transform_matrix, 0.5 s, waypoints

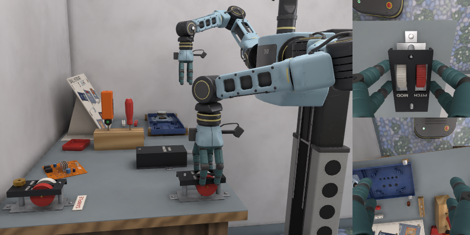R 381 -256 255, 0 0 -100, 0 100 0, 112, tips 19 -66 131, 19 66 131, -19 66 131, -19 -66 131. L 360 326 60, 1 0 -100, -10 100 0, 53, tips 19 34 131, 19 -36 131, -19 -35 131, -19 35 131. Base. Camera 463 1015 353, -3 -98 -20, -100 3 1
right matrix: -1.000 0.000 -0.002 0.381 0.000 1.000 0.000 -0.256 0.002 0.000 -1.000 0.255; gripper: 0.112; thumb: 0.019 -0.066 0.131; index: 0.019 0.066 0.131; middle: -0.019 0.066 0.131; ring: -0.019 -0.066 0.131
left matrix: -0.995 -0.099 0.006 0.360 -0.099 0.995 0.002 0.326 -0.006 0.001 -1.000 0.060; gripper: 0.053; thumb: 0.019 0.034 0.131; index: 0.019 -0.036 0.131; middle: -0.019 -0.035 0.131; ring: -0.019 0.035 0.131
base: 0.000 0.000 0.000

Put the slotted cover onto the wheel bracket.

right matrix: -1.000 0.000 -0.001 0.381 0.000 1.000 0.001 -0.255 0.001 0.001 -1.000 0.255
left matrix: -0.995 -0.099 0.005 0.359 -0.099 0.995 0.002 0.326 -0.006 0.001 -1.000 0.053; gripper: 0.058; thumb: 0.019 0.038 0.131; index: 0.019 -0.039 0.131; middle: -0.019 -0.038 0.131; ring: -0.019 0.038 0.131
